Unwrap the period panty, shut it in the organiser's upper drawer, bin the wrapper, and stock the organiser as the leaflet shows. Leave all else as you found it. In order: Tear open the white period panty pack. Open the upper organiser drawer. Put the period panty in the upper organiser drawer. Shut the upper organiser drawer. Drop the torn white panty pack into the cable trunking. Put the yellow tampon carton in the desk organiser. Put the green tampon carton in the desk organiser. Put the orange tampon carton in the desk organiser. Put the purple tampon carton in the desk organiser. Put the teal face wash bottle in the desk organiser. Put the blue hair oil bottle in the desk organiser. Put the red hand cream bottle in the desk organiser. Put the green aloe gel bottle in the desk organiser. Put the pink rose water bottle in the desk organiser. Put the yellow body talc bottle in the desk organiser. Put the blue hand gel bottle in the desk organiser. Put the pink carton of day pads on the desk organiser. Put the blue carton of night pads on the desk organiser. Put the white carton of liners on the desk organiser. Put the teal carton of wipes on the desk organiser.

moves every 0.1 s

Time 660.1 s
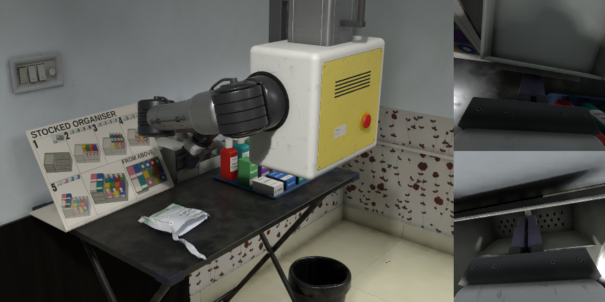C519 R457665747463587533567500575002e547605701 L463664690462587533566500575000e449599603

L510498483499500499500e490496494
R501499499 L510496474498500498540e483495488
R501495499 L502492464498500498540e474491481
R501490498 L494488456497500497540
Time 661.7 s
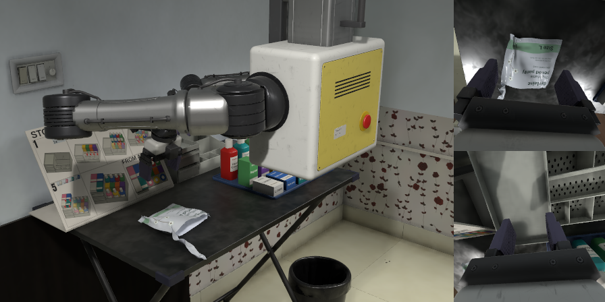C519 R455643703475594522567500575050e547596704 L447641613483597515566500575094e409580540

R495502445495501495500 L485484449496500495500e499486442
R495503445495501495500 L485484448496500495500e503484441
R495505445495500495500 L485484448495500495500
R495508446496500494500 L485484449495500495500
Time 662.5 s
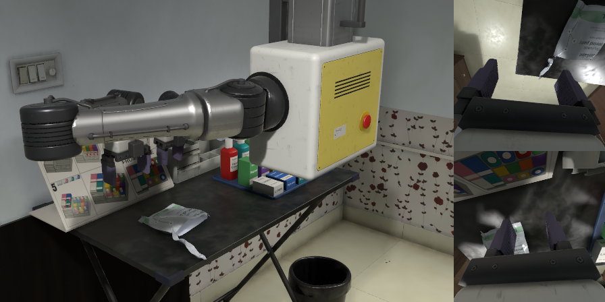C519 R450649659489599510568501574050e527603690 L434628571496600504566499575094e419572487

R495516449496500495500 L490489467497500497500
R496516449495500495500 L493493479498499498500
R496515451496501496500 L497497490
R496514455496501496500 L499500497499500500500
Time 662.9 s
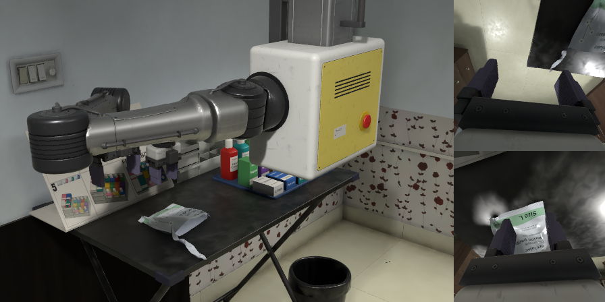C519 R448657634497600503568500573050e517610678 L430623558500600501566499575094e425573476

R496510467497500497500 L500500500
R498506479498500498500
R499503491
hold
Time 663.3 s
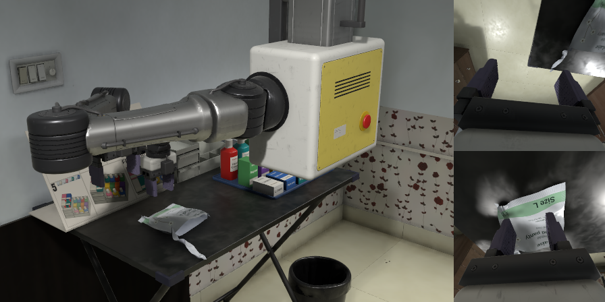C519 R447660623500600500569500573050e513613672 L430623558500600500566500575094e425572476

R500500500
hold
R500501500
R500505500500499500500
R500511500500498500500
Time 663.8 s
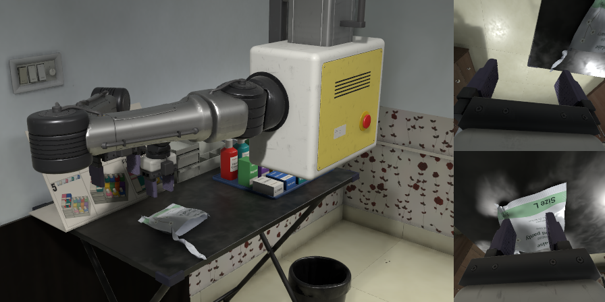C519 R446661623500600499569500573050e513613671 L430623558500600500566500575094e425572476

R500520499500498500500e501505497
R499527499500497500500
R499527500500497500500
R500524499500498500500
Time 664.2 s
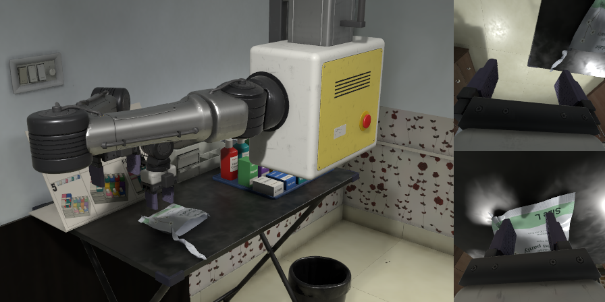C519 R446671623500600499565500576050e513617669 L430623558500600500566500575094e425572477

R500520499
R500515500
R500510501
R500506501
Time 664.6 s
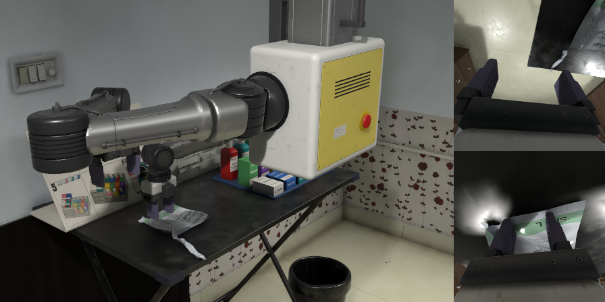C519 R446678623500600499565500576050e514620667 L430623558500600500566500575094e425572477

R500503500
R500502500500500500497
R501502500500500500505
hold
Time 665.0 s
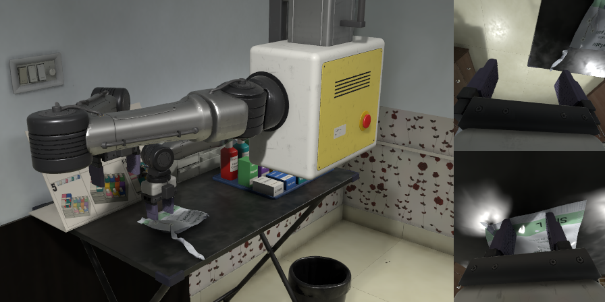C519 R446679623500600499565500576050e514620667 L430623558500600500566500575094e425572477

hold
R501502500500500500495
hold
R501502500500500500495
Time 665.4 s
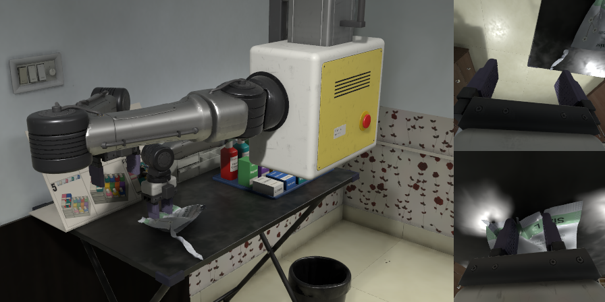C519 R446679623500600499565500576041e514620667 L430623558500600500566500575094e425572477

hold
R501502500500500500495
hold
R501502500500500500495
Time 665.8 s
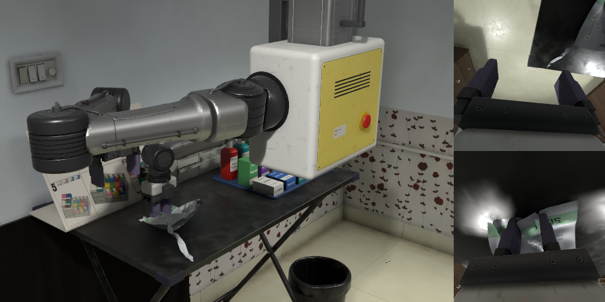C519 R446679623500600499565501576032e514620667 L430623558500600500566500575094e425572477

hold
R501502501500500500495
hold
R501502500500500500495
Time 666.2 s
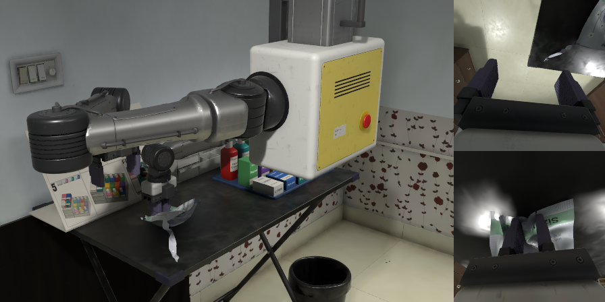C519 R446679623500600499565501576022e514620667 L430623558500600500566500575094e425572476

hold
R500503500501500500495
hold
R501503501500500500496
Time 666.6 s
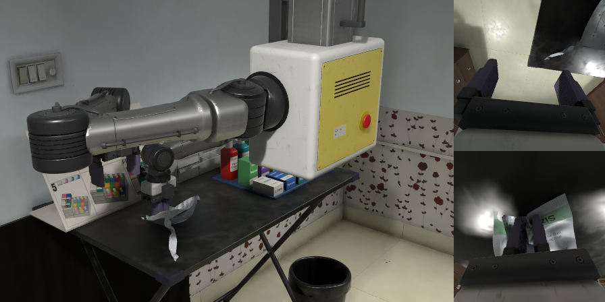C519 R446678623500600500564500576013e514620667 L430623558500600500566500575094e425572477

hold
R502503501500500500497
hold
R501503500501500500497
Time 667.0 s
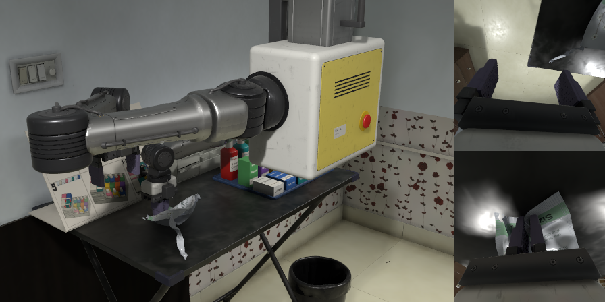C519 R446678623500600499564501577007e514620667 L430623558500600500566500575094e425572477

hold
hold
R501503500500500499497
hold
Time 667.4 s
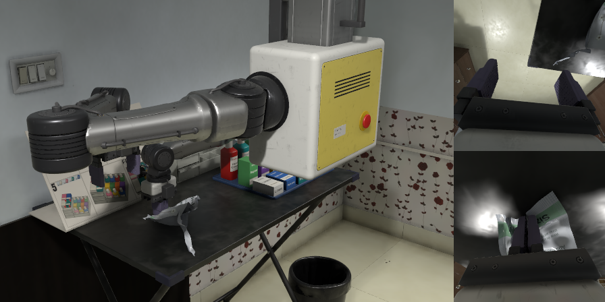C519 R446678623500600500564500577002e514620667 L430623558500600500566500575094e425572477

hold
hold
hold
R502503500500500500505
R502502500
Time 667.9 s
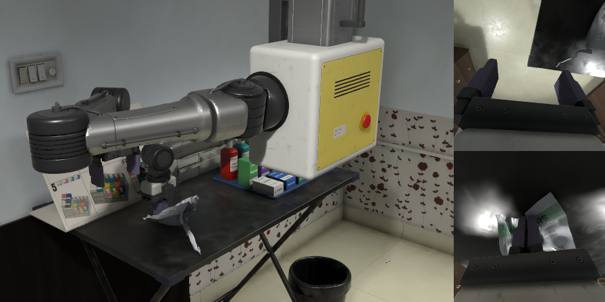C519 R446678623500600499564500577002e514620667 L430623558500600500566500575094e425572477

R501495501
R501486501
R501470501
R501457502e497479513
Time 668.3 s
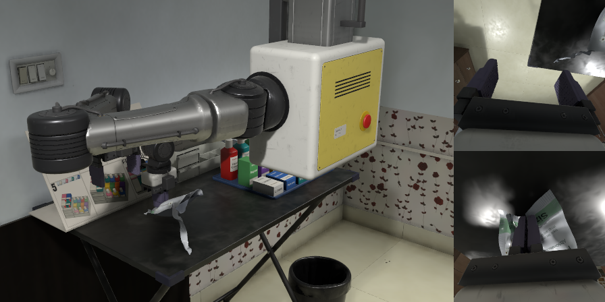C519 R447669623500600499564500577002e514618669 L430623558500600500566500575094e425572476

R504451505501501500500e499475517
R509449509501501501500e501475519
R513449512501501501500
R515450514501502501500
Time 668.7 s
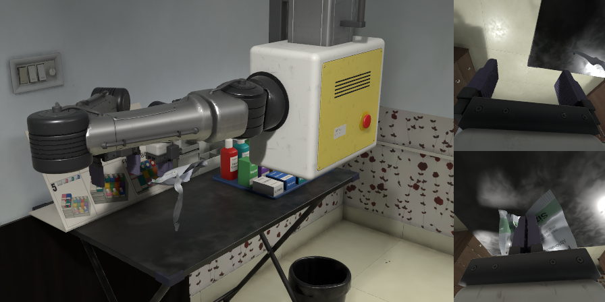C519 R451647627498600501566500575002e514607677 L430623558500600500566500575094e425572476

R517451516502502501500
R519454518502502501500
R524460522502502501500e516466527
R529466527503503502500e524466531
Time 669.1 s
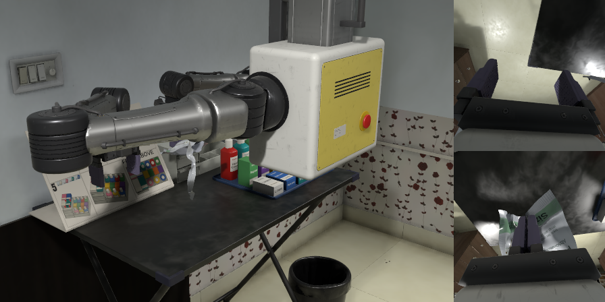C519 R459629634496600504568500574002e520595688 L430623558500600500566500575094e425572476

R532470532503503502500e530467531
R535474533503503502500e536467531
R537479534503504502500e539475527
R537484535504504502500e545486526
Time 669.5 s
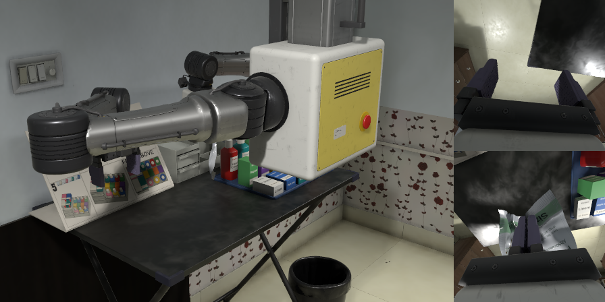C519 R474618648492599509571499570002e535582701 L430623558500600500566500575094e425573476

R538491536504504503500e549493523
R540497537504504503500
R541500537504504503500
R540500537504503503500
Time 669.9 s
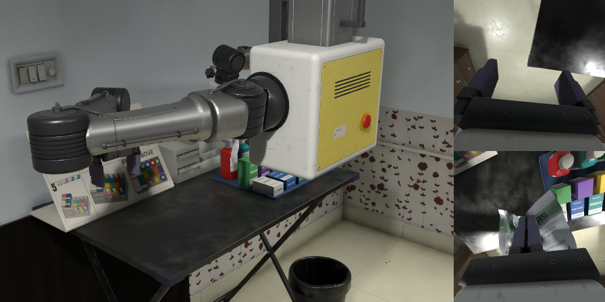C519 R491615664488598516575499566002e559580710 L430623558500600500566500575094e425572476

R539500539504504503500
R538500540504504503500
R538500540504504503500
R537500540504504503500e563494496
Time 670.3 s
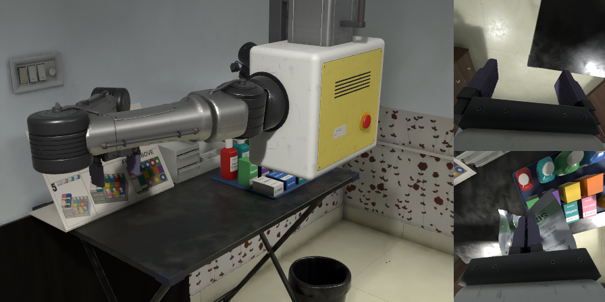C519 R511615684484596523579499561002e586580712 L430623558500600500566500575094e425572476

R537500541504504503500
R537500540504504503500
R540501537504504503500
R542501535504504503500
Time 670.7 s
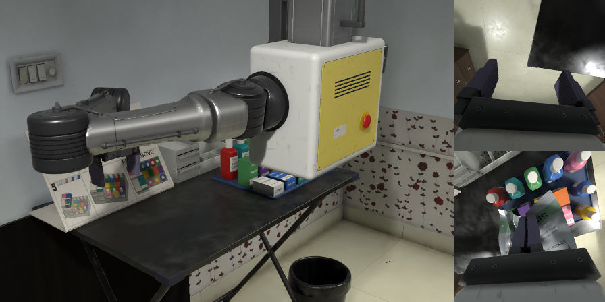C519 R525615699481594529582499557002e613577706 L430623558500600500566500575094e425572476

R542502532504503503500
R539502529504503503500
R530501522503503502500
R520501514502502502500
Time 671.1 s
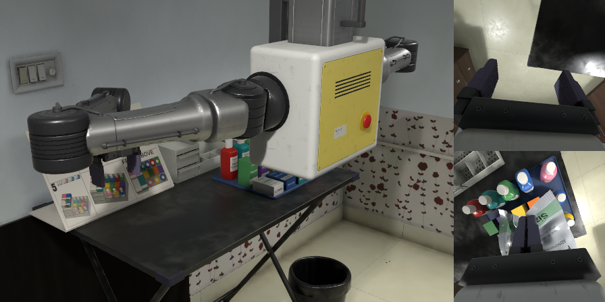C519 R543616712478591535585500552002e633574695 L430623558500600500566500575094e425572476

R509501507501501501500
R503500502
hold
hold
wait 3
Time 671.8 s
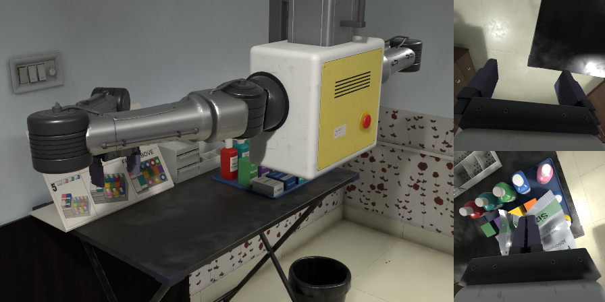C519 R545616713478591536585500552002e636574693 L430623558500600500566500575094e425572477

B500496502
B500488506
B500479510
B500470514
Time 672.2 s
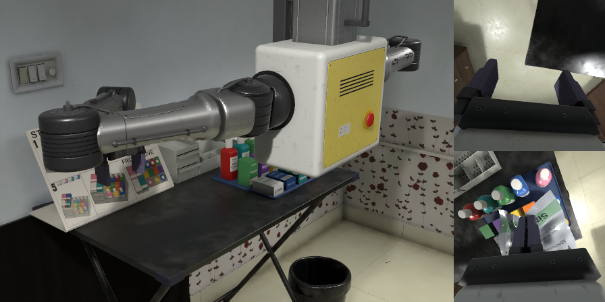C519 R545616717477591535584500554002e637574698 L434623560500600500564500576094e430572478

B499462518
B498455522
B498449524
B497443527
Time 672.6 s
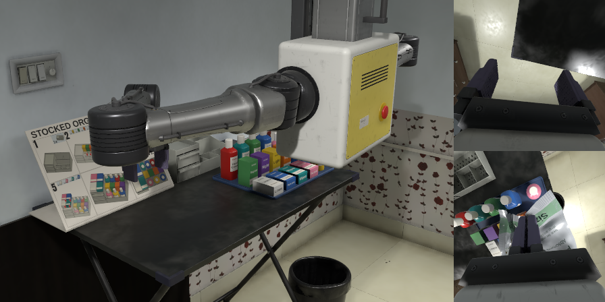C519 R549616732475591533580500560002e642574718 L449623567500600500559500581094e449572485

B495438529
B493435531
B491433532
B489432533
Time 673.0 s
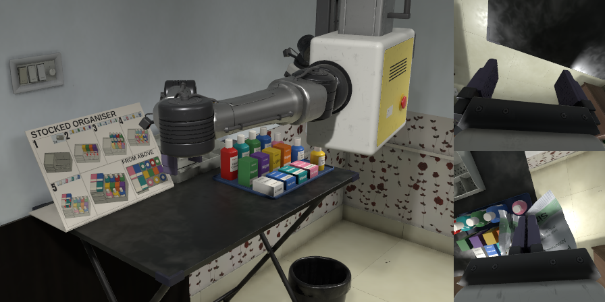C519 R555616752472591531574500567002e648574746 L471623578500600500551500586094e477572496

B488432533
B487433532
B485436531
B484439530
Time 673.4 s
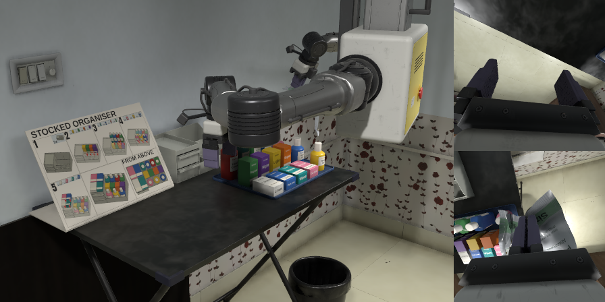C519 R561616770469591528567500574002e654574774 L494623590500600500542500591094e509572508

B484444528
B484450525
B485456522
B487462519
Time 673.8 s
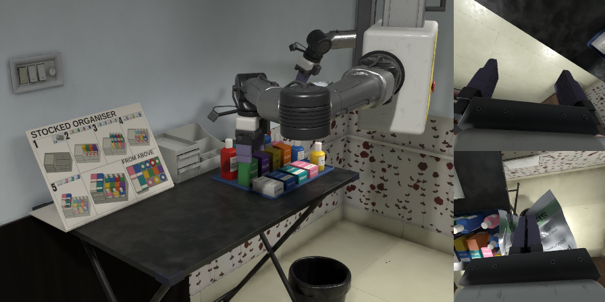C519 R566616783467591526562500579002e658574795 L513623598500600500536500593094e534572519

B489470516
B491478512
B495486508
B498493503
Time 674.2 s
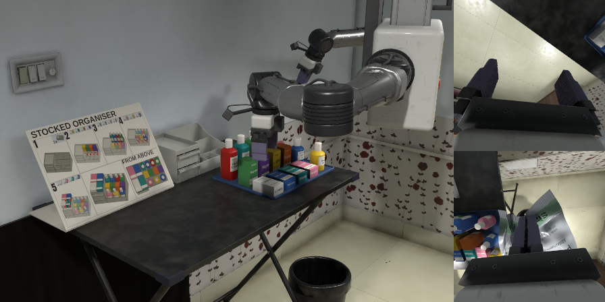C519 R568616789466591525559500581002e660574805 L521624602500600500532500595094e547572524

hold
hold
hold
hold
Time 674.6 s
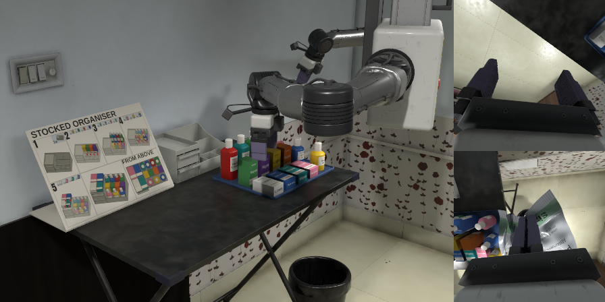C519 R567616789466591525559500581002e660574805 L520623602500600500533500595094e547572525

hold
hold
hold
hold
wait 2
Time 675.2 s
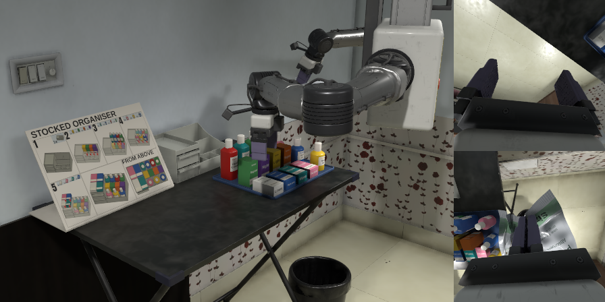C519 R567616789466591525559500581002e660574805 L520623602500600500533500595094e547572525

hold
R500507500501500501500
R500517500502500503500
R500530499504499506500
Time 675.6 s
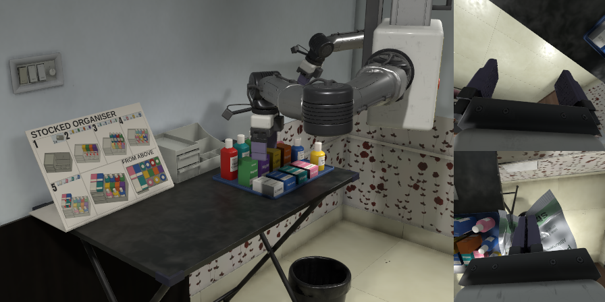C519 R567619789464590526559500581002e660574805 L520623602500600500533500595094e547572525

R500540499505499508500
R502546497506499508500
R504548494507499509500
R509546489506498509500
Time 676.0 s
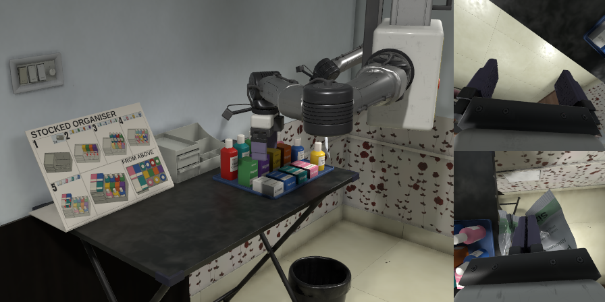C519 R569641787452581534558500582002e660577805 L520623602500600500533500595094e547572525

R514544485505498508500
R518542482506497508500
R519541480506497508500
R519541479505498508500
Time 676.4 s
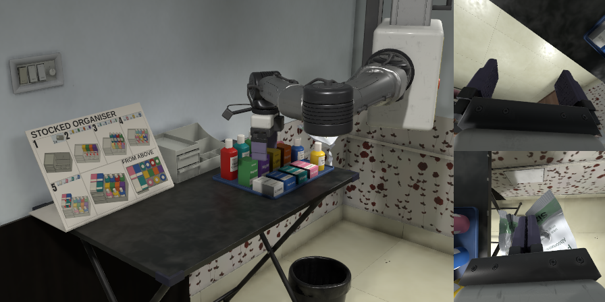C519 R576660779441571538555500584002e657583806 L520623602500600500533500595094e547572525

R518542478505498508500
R515542479505497508500e481533498
R513543480504497508500e478535496
R512544481504497507500
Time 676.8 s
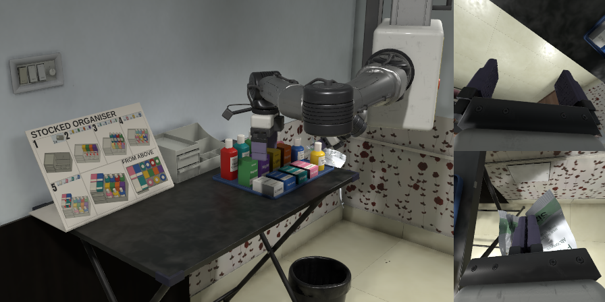C519 R583679770432561540551501586002e649597805 L520623602500600500533500595094e547572525

R511545481505497507500
R508547483504497506500
R505548486503497506500
R501549490503497505500e482539481
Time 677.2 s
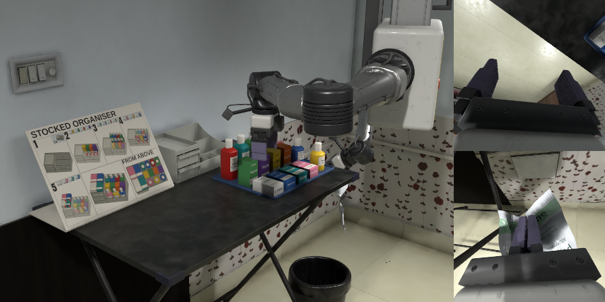C519 R586700763424551540547500588002e642616799 L520623602500600500533500595094e547572525

R498550493502498504500e481537480
R495550494501498503500e483536478
R493550493501498501500e485535475
R491550491501499500500e484535471
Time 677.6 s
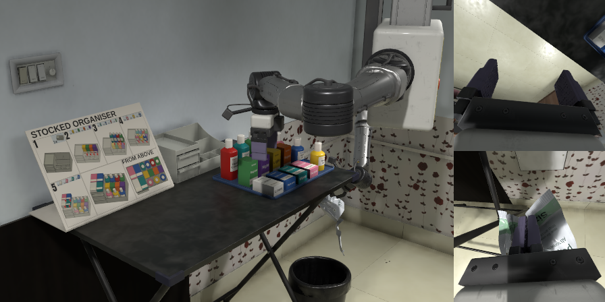C519 R584723760421547539544500590002e634632788 L520623602500600500533500595094e547572525

R489549489e484535468
R487546487500500500500e485532466
R488541488e487528467
R492531492
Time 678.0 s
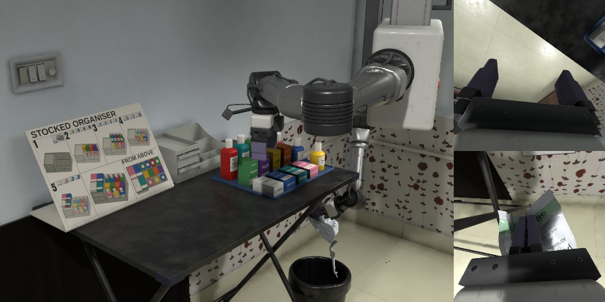C519 R579740755421546539544500590002e627646774 L520623602500600500533500595094e547572525

R495520496
R498509499
hold
hold
hold
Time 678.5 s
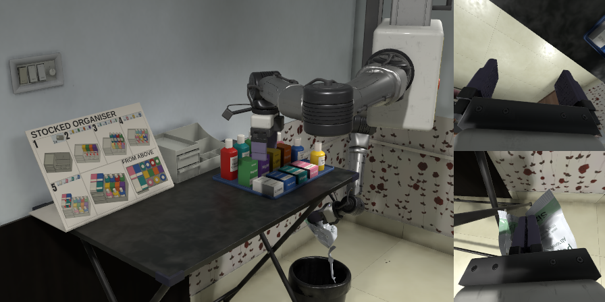C519 R577745754421547539544500590002e626650769 L520623602500600500533500595094e547572525

R500500500
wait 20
R499505499500500500490
R499512499
R498522498
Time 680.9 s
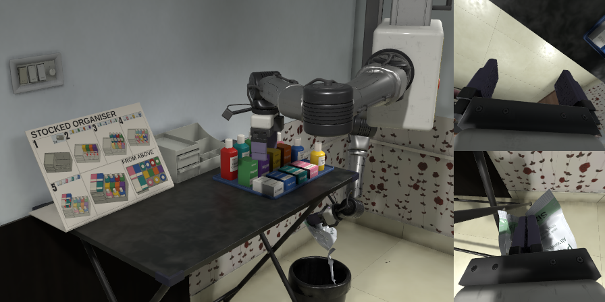C519 R577748754421547539544500590002e626652767 L520623602500600500533500595094e547572525

R497529496
R497533496
R497532496
R498524497
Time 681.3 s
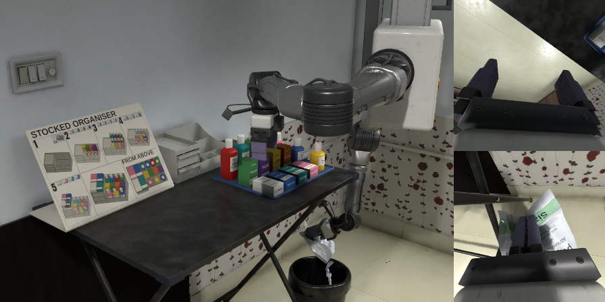C519 R576761752421547539544500590002e624660750 L520623602500600500533500595094e547572525

R499515499500500499540
R500507502500500499540
R500502502500500500540
R500500500500500500540
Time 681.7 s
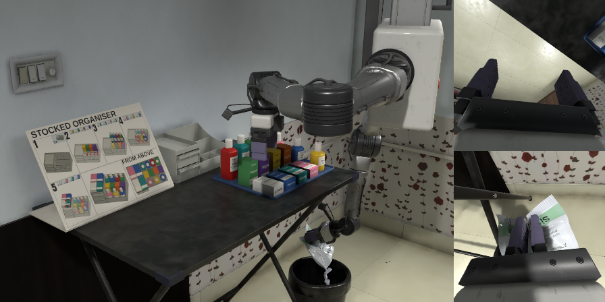C519 R575765752421547539544500590014e623663742 L520623602500600500533500595094e547572525

R500500499500500500535
hold
hold
hold
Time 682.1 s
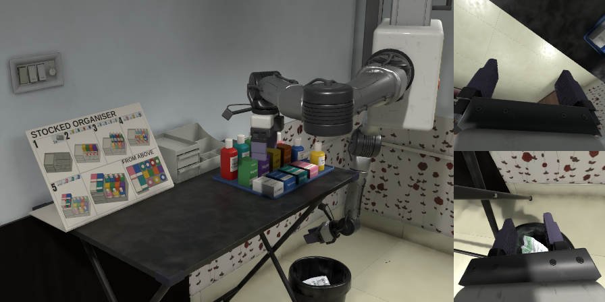C519 R575765752421547539544500590044e623663742 L520623602500600500533500595094e547572525

hold
hold
hold
hold
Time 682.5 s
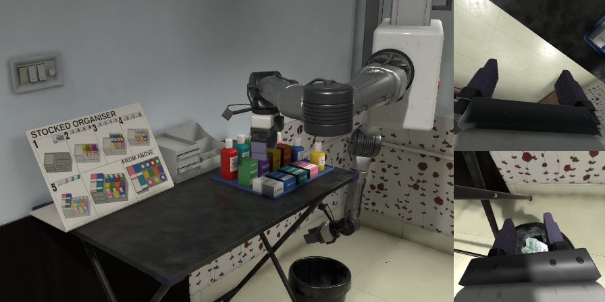C519 R575765752421547539544500590044e623663742 L520623602500600500533500595094e547572525

hold
hold
hold
hold
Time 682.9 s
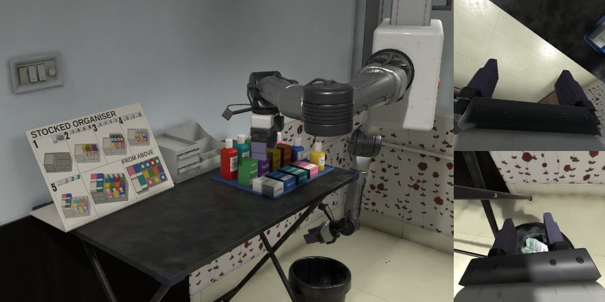C519 R575765752421547539544500590044e623663742 L520623602500600500533500595094e547572525

hold
hold
hold
hold
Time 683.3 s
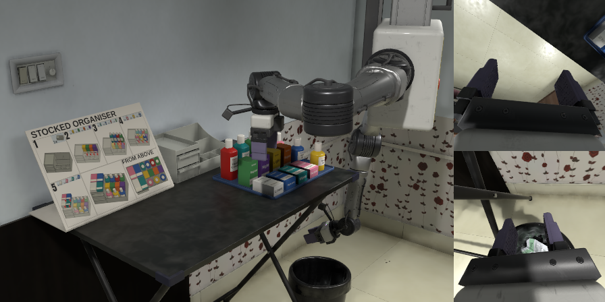C519 R575765752421547539544500590044e623663742 L520623602500600500533500595094e547572525

hold
hold
hold
R500497500e498497499 L500497500e500497500
R500491500e498491499 L500491500e500491500
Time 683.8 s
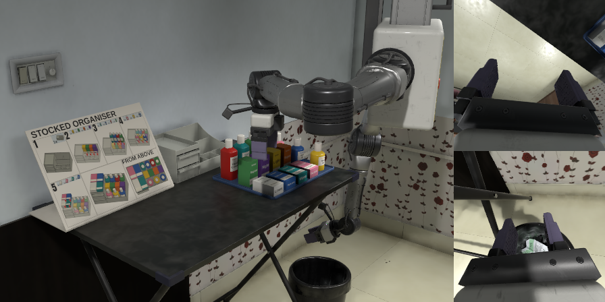C519 R575764752421547539544500590044e623663742 L520622602500600500533500595094e547572525

R499484500e499484499 L500484500e500484500
R500478500e500479504 L500478500e500479500
R500474500e500475512 L500474500e500478500
R500476501e500477508 L500477500e500479500
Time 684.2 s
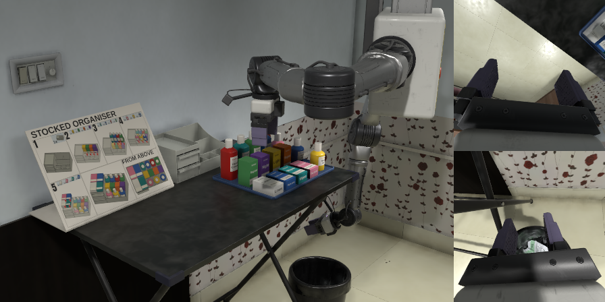C519 R575754752421547539544500590044e623654744 L520612602500600500533500595094e547564525

R500478501e500478504 L500479500e500479500
R500479499e500480501 L500479500e500480500
R500480499e500480499 L500480500e500480500
R500480500e500480499 L500480500e500480500
